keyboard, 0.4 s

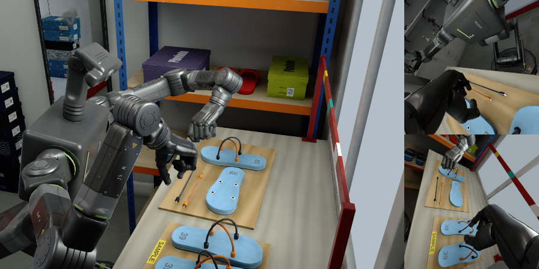R -51 511 780, 0 100 1, 73 0 69, 11, tips 15 29 124, 15 65 125, 6 44 74, -10 40 66, -21 39 60. L 21 627 1174, 7 99 -10, 81 0 59, 13, tips 17 -27 106, 17 -66 108, 6 -44 74, -10 -40 66, -21 -39 60. Base. Camera 766, 1 45 89, 100 -3 0

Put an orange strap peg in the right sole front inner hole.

R> s1 x1 L> a5 f13 s20 i8 e12 j5 x1 thumb 1 -1 1
